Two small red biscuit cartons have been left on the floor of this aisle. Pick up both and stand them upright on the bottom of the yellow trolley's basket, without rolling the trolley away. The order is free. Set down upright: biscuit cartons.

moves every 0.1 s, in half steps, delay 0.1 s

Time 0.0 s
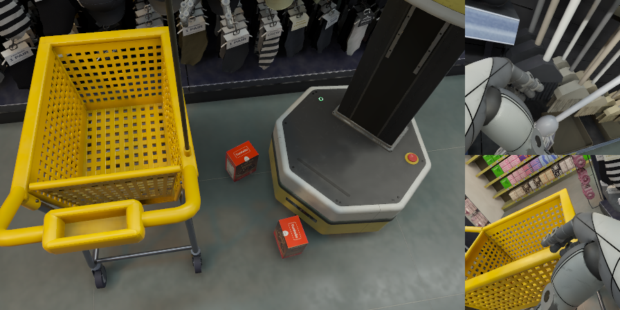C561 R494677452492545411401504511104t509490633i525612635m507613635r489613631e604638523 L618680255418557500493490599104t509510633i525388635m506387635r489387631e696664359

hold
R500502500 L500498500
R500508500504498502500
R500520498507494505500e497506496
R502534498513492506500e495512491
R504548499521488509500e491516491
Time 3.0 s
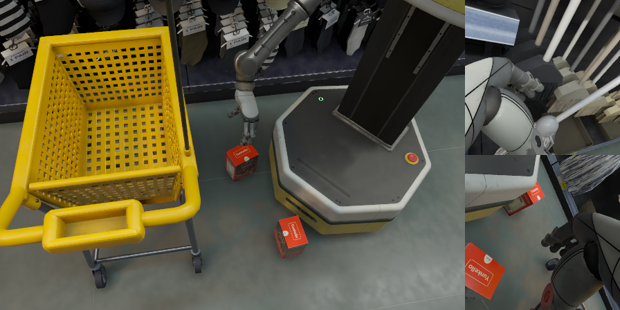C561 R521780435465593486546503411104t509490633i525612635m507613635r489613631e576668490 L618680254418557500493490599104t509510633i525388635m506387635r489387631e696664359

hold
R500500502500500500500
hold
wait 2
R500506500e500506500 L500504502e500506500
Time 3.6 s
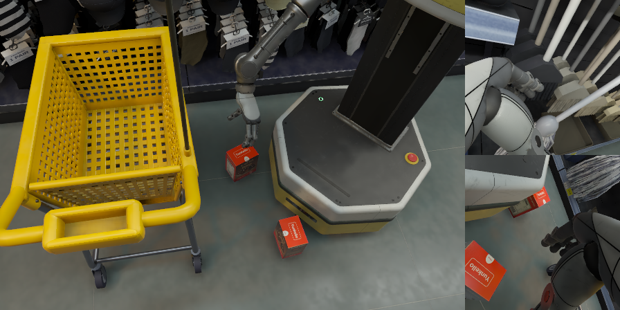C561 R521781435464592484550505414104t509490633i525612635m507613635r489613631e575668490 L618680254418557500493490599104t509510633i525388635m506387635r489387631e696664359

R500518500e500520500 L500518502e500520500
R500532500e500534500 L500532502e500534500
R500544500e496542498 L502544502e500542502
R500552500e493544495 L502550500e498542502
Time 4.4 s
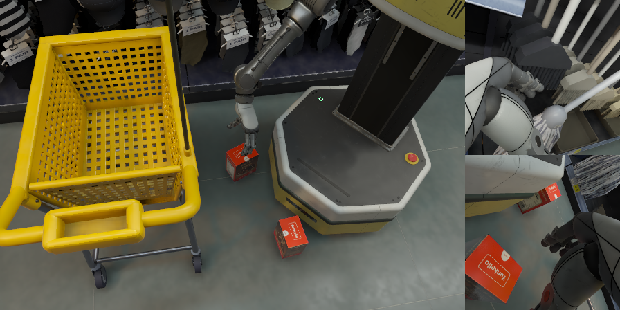C561 R521796435464592484550505414104t509490633i525612635m507613635r489613631e574682489 L618694254418557500493490599104t509510633i525388635m506387635r489387631e695677359

R500540500e500542500 L500540502e500542500
R500540500e500542500 L500538500e500542500
R500532500e505540505 L500530500e500540498
R500516500e509528507 L500516502e502528496
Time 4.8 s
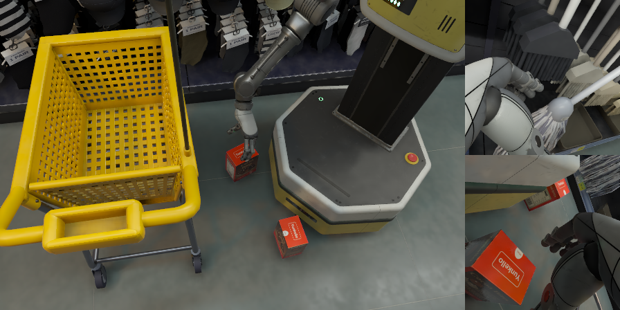C561 R521805435464592484550505414104t509490633i525612635m507613635r489613631e574691489 L618704255418557500493490599104t509510633i525388635m506387635r489387631e695686359

Re506510503 L500502502
hold
hold
hold
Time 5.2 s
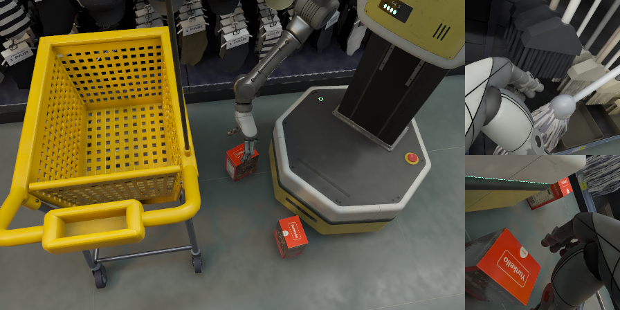C561 R521807435464592484550505414104t509490633i525612635m507613635r489613631e575694490 L618705255418557500493490599104t509510633i525388635m506387635r489387631e696690359

R502502500
R510510497e493500505
R521520495e483500508
R523534493498498500500e468502502
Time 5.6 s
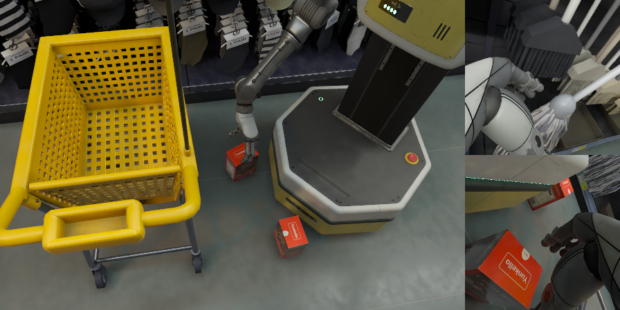C561 R523809434464592485550505413104t509490633i525612635m507613635r489613631e574694490 L618706255418557500493490599104t509510633i525388635m506387635r489387631e696690359

R519548494e460508485
R508554499e460514467
R502550500e461514455
R502540500
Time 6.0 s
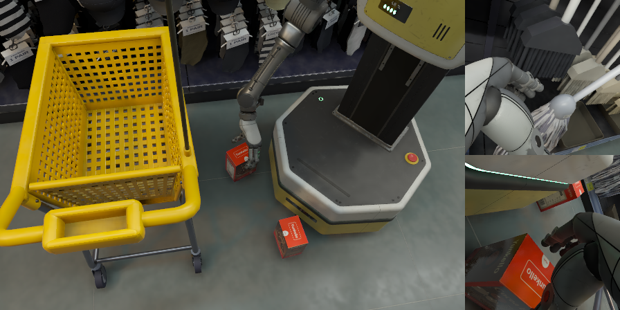C561 R526819433464592483551504414104t509490633i525612635m507613635r489613631e567696487 L618706255418557500493490599104t509510633i525388635m506387635r489387631e696690359

R502528500
R500514500
hold
hold
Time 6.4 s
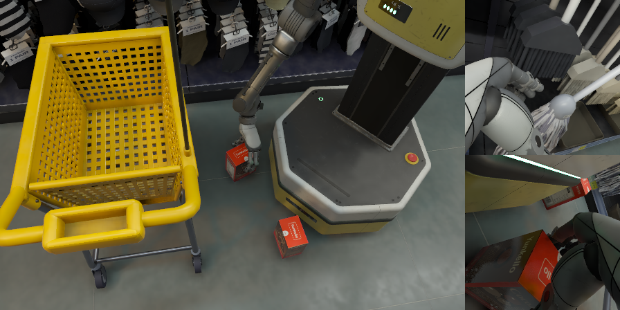C561 R526825433464592483551504414104t509490633i525612635m507613635r489613631e562697479 L618706254418557500493490599104t509510633i525388635m506387635r489387631e696690359

hold
Rt500503501i500497501m500497500r500497500
Rt501505501i500495501m500495500r500495500
Rm500495500r500495500
Rt501504500i500497500m500495500r500495500
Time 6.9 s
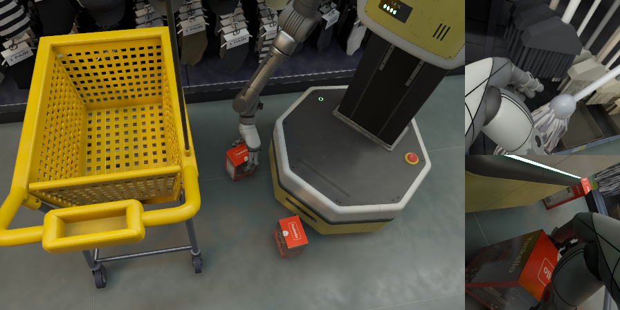C561 R526824433464592483551504414099t509494634i525608636m506609635r489609631e562698479 L618706255418557500493490599104t509510633i525388635m506387635r489387631e696690359

Rt501503499i500497499m500495500r500495500
Rt501503500m500495500r500495500
Rt501504500i500497500m500495500r500495500
Rt501506500i500495500m500495500r500495500
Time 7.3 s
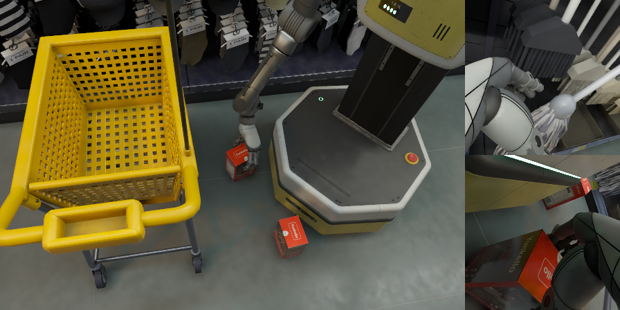C561 R526824433464592483551504414090t510498634i525604635m506603635r489603631e562698479 L618706255418557500493490599104t509510633i525388635m506387635r489387631e696690359

Rt501505500i500495500m500495500r500495500
Rt501504500i500496500m500495500r500495500
Rt501505500i500495500m500495500r500495500
Ri500495500m500495500r500495500
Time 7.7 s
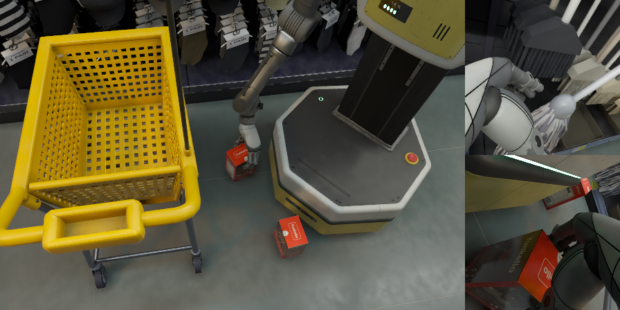C561 R526824433464592483551504414078t511504634i525599635m506597635r489597631e562698479 L618706255418557500493490599104t509510633i525388635m506387635r489387631e696690359

Rt500501500m500495500r500495500
Rt500499500i500495500m500495500r500495500
Ri500495500m500495500r500495500
Ri500495500m500501500r500499500
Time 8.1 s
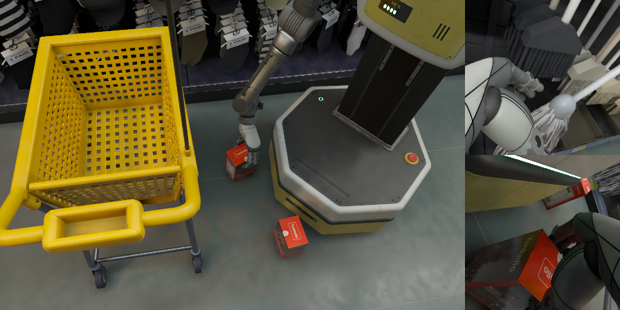C561 R526825433464592483551504414072t511504634i525593635m506592635r489592631e562698479 L618706255418557500493490599104t509510633i525388635m506387635r489387631e696690359

Ri500495500r500501500
Rt500504500i500499500m500499500r500499500
Rt501509501i500497500m500496500r500499500
Rt501514501i500495500m500495500
Rt501515500i500493500m500496499r500498500
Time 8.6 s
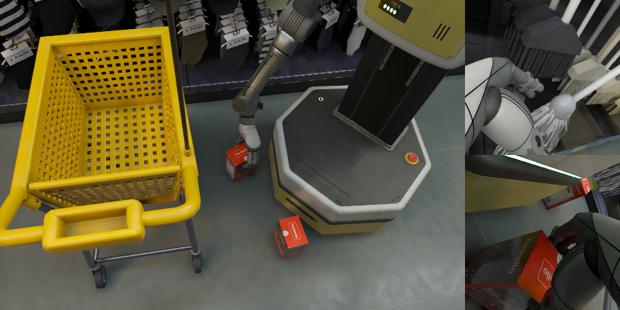C561 R526824433464592483551504414070t511505634i525591635m506591636r489591631e562698479 L618706255418557500493490599104t509510633i525388635m506387635r489387631e696690359

Rt501514500m500496499
Rt500514499m500495499
Rt500513500i499492500
Rt500513500
R500492500t500513500
R500480500t500514500
R500462500t500514500
